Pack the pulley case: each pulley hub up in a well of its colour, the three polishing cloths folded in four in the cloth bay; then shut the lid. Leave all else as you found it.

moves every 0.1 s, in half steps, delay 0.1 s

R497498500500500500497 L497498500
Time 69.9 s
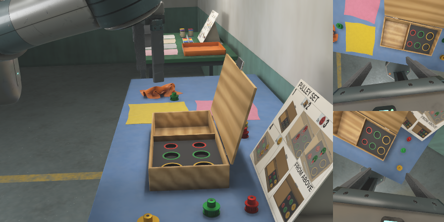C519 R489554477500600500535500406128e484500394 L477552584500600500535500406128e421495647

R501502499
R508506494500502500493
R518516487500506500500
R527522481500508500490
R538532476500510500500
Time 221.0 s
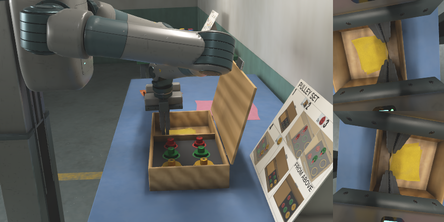C519 R495636566501599514600499503002e528542484 L494635587502599486400502497003e493558681

L493504499
hold
hold
hold
R497498497500500500525 L496500499500500500524
hold
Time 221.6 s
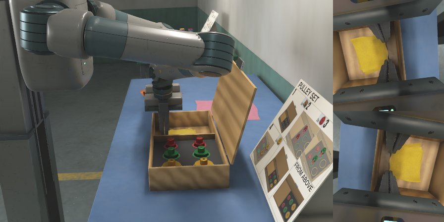C519 R494636566500599514600500503002e528543484 L494636587501599486400501497003e492559681

L499498499
hold
hold
hold
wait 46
R499490499 L499488499e508484497
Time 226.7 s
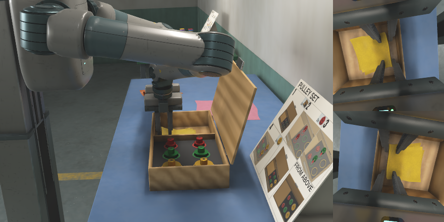C519 R494636566499599514600500503027e528543484 L494636587501599486400500497027e492559681

R497478497 L499476499e508480500
R497460497 L499460499
R499444496e506454497 L497446500
R499428496e506442497 L499428501
R499416493500502500500e506432491 L500418503
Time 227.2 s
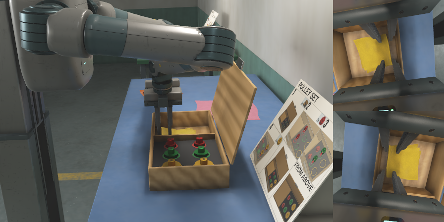C519 R494630566500599514600500502027e528539483 L494630588501599485400501497027e494555681

R500410489500506500500 L504410507503494500500
R504412482499514501503 L509414511504486501503
R510424473496526501500 L517426517504474501500
R511438466494536503504 L523440522504464504504
R515450462494542503500 L527452527504458504500
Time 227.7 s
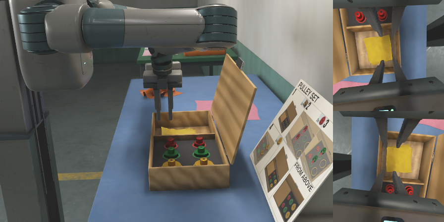C519 R495614563500599513600501494033e529526481 L496614590502599487401500489033e496545682

R515458459494544503500 L530458529507456504500
R517462457494544503500 L531460528507456504500
R515462456494546503504 L531460528507456504504
R517462455494546503500 L531460528506454503500
R515462456493546501500 L531462531506454503500
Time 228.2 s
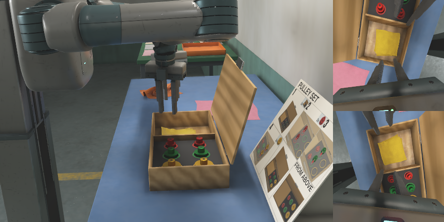C519 R499606555502600509593502464037e528520473 L502606596502600491408498460037e494538685

R515462456492546503500 L531462531506454503500
R517462457493546504504e488464466 L530462529506454503504
R515462456493546504500e488466461 L530462529507456504500e497468506
R517462457494544503500e487468462 L530462529507456504500
R514464460494540503500e488476463 L529464525506460503500
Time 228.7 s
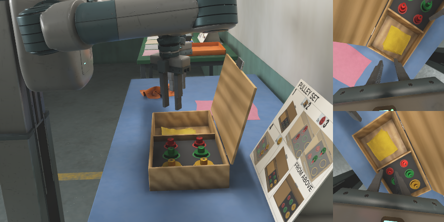C519 R502599547501600504577501437041e526514466 L508599602501600496425498434041e492533688

R512470465496536501503e488478469 L524468524506464503503
R510474470496530501500 L519474518504470501500
R507480476496524501500 L516478515504476501500
R504484482497518500500 L510484510503482500500
R503488489499512501500 L507488507503488500500
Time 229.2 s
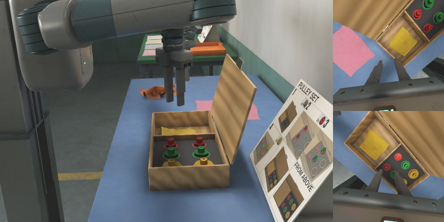C519 R505594541500600501562500421044e524509460 L513594606500600499442499419044e492528689

R500492492
R500496494500504500500
hold
hold
hold
hold
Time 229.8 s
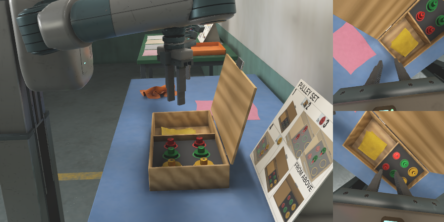C519 R505593540500600500558500419044e523508459 L514593607500600500445500416044e492527689

B500505500
B501513500
B501523500
B501533500
B502542500
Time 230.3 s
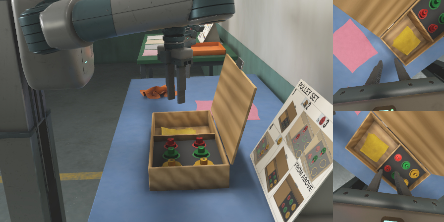C519 R506593546500600501558500419044e523508464 L514592613500600501445501417044e492527694

B502549500
B502555501
B503560501
B503564500
B503567500
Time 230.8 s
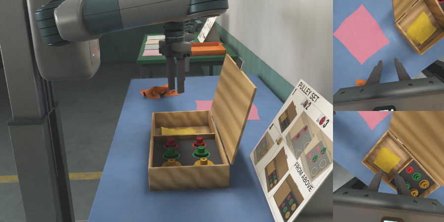C519 R506593575500600500558500419044e524508491 L514592643500600500445500416044e492527721

B503569500
B503569501
B503567501
B503564501
B503561500
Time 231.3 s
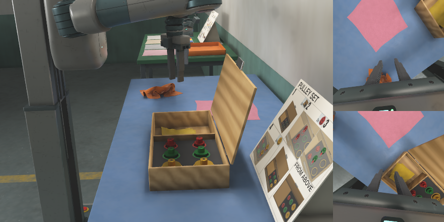C519 R507593613500600500558500419044e525508528 L515593680500600500445500416044e493527758

B502556500
R497498497500500500500 B502549500
B502541500
B502533500
B501524500
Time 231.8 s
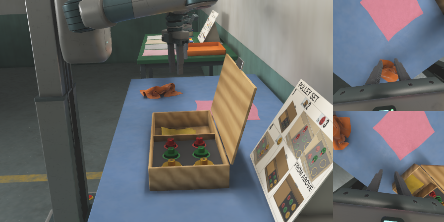C519 R507592640500600500558500419044e526508556 L516593707500600500445500416044e494527786

B501515500
hold
hold
L500498494 B500500500
R500500500500502500500 L507500493500498500500
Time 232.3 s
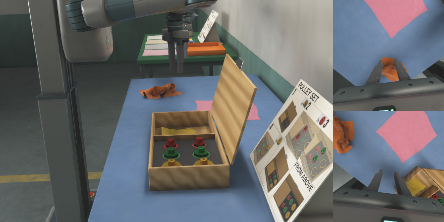C519 R508593644500600500558500419044e526508564 L516593712500600500445500416044e494527793

R503504506500506500500 L515502493500496500500
R506508508500510500500 L530506484500492500500
R509512506500514500500 L544508473500488500500
R511514506500520500500 L559510460500484500500
R516518507500524500500 L570512451500482500500
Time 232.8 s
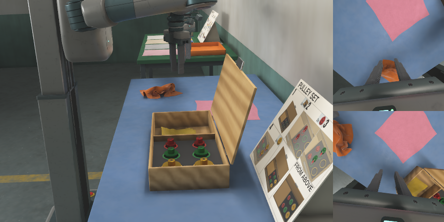C519 R509594646500600500554500416044e526509565 L521594710500600500449500414044e496528791

R519520513500528500500 L586516444500478500500
R521524515501532499500 L597518438501474499500
R524526515501534499500 L605520432500472497500
R524528515501536499500 L610520431500472497500
R526528514500536500500 L611520430500472497500e559510409
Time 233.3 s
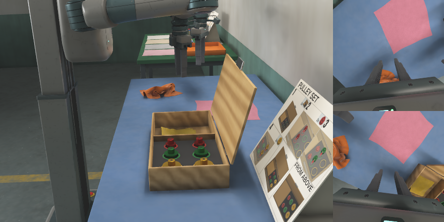C519 R513599649500600500536500407044e527512567 L539597698499600500464500407044e507531779

R524528515500536500500 L611520430500472497500e556506406
R526528517500536500500 L610522431500472497500
R526528517501536499500 L608524430500472497500
R526528517501536499500 L603530427500472497500
R526530517501536499500 L595536426500476497500
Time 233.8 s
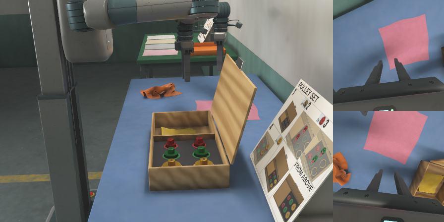C519 R519604652500600500512500401044e529517570 L561602685499600500482500402044e518533760

R530536518500532500500e506524520 L586546421500482497500
R534544519500528500500 L576556420
R538556518500518500500 L566566416
R541564518 L559572415
R543564517501504499500 L550570420
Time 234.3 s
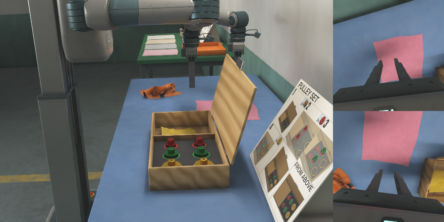C519 R525613655499600500493500400044e530522574 L578613669499600500492500400044e525538739

R538560515 L542564429
R533552512 L532554442
R527544512 L526542453
R521532510 L518530464
R513522507 L512520476
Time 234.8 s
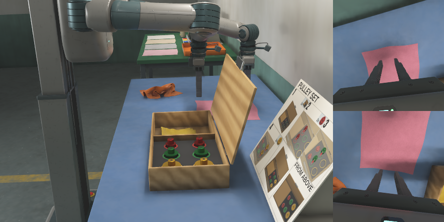C519 R533624658500600500492500400044e530530577 L585624657500600500492500400044e527545719

L507512487
R503504503 L501504493
hold
hold
hold
hold
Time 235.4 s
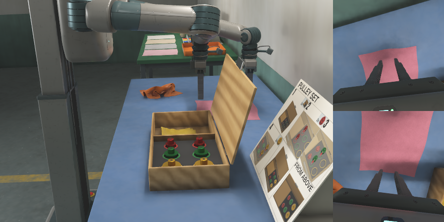C519 R534627659500600500492500400044e530532578 L587627654500600500492500400044e527547714

hold
L497498503
R497498503 L499498504
hold
L497498503
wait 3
R497508500 L499506501
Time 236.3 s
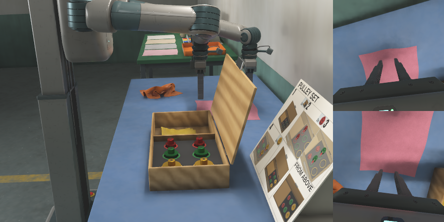C519 R534627659500600500492500400044e530533579 L587627655500600500492500400044e527547714

R500518500 L501518501e500506480
R500534500 L504534501
R501546499 L506546503
R501554499 L506552503500498500500
R504552499 L506550500
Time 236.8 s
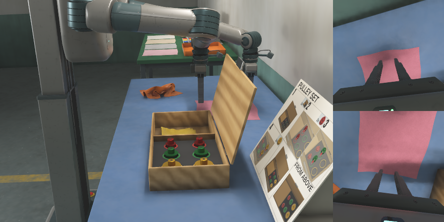C519 R534632659500600500492500400044e530535579 L588632655500600500492500400044e526548712

R501542499 L504540501
R500530500500498500500 L503530503
R500518500 L501518501
hold
hold
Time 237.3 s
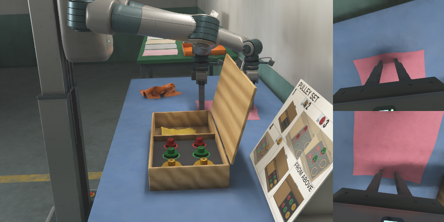C519 R535639659500600500492500400044e530541580 L589639655500600500492500400044e525553708

hold
R497498500
hold
L496498501
R497500500 L496500501
R497502500 L496502501
R497506500 L496504501
R499506501 L497506500
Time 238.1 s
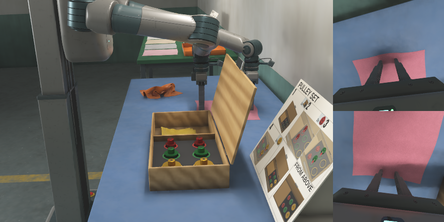C519 R535640659500600500492500400044e529541580 L589640655500600500492500400044e525553708

R499506501 L497508500
R500506500 L497508500
R499506499 L496506501
R497506500500500500495 L496508501500500500494
R499506499
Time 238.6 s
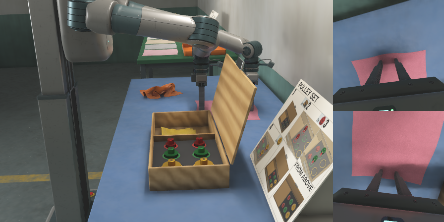C519 R535641659500600500492500400043e529542580 L589641655500600500492500400040e525554708

L497506503
L497504503
R499506501500500500493 L497504503500500500494
R499504501
R499504501501500499495 L497506503500500500495
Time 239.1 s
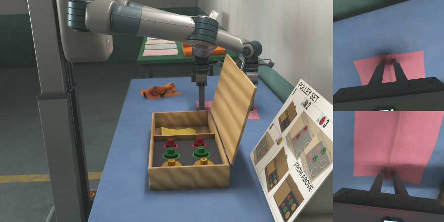C519 R535641659500600500493500400032e529542580 L589641655500600500492500400032e524554707

hold
R499504499500500500495 L497504503500500500495
hold
R499504499500500500495 L499504501500500500494
hold
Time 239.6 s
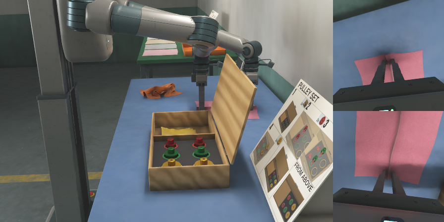C519 R535641659500600500493500400018e529542580 L589641655501600500492500400017e524554708

R497504500500500500494 L497504500500500500495
hold
R499502501500502500494 L496504501500500500494
R497504500500502500494 L497504503500500500494
L497504503
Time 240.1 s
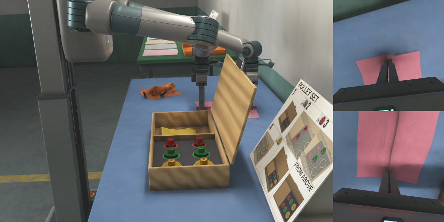C519 R535641659500600500492500400003e529542580 L589641655501600500492500400004e524554707

hold
hold
hold
hold
hold
hold
hold
hold
L497506503
hold
L497504503
hold
hold
hold
hold
hold
hold
hold
hold
hold
L497506503
hold
L497504503
hold
hold
hold
hold
hold
hold
hold
hold
L497506503
hold
L497504503
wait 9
L497506503
hold
L497504503
hold
hold
hold
hold
hold
R497498500 L497500503
R499492501 L497492503
R500482500 L496482501
R500470500499498499500 L496470501501498501495
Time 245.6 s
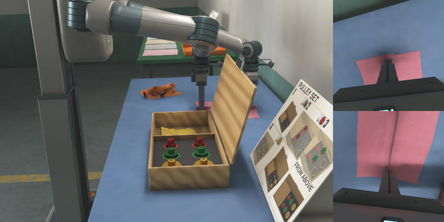C519 R535641659500600500492500400003e529542580 L589641655500600500492500400003e524554708

R497458500 L494458500
R494450500 L494448500
R494440500 L494440500
R494432500 L493432501499500501500
R492428500 L492428500
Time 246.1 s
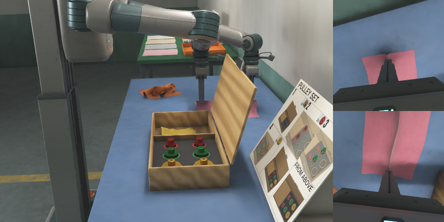C519 R535632659500600500493500400003e530537579 L589632655500600501493501400002e526550710

R492426500 L490426502
R490426502 L489424500
R490426502 L489426500e507458510
R486428500 L489428500
R482434499 L484432502
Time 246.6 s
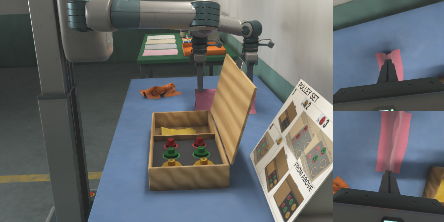C519 R534618659500600500493500400003e530529578 L588618655500600500493500400002e527544715

R473442496 L473442502
R463454495500498500500 L463452500500498500500
R450468493500496500500 L451466502500496500500
R441480492 L441478501500494500500
R432488489500494500500e499490496 L432488501
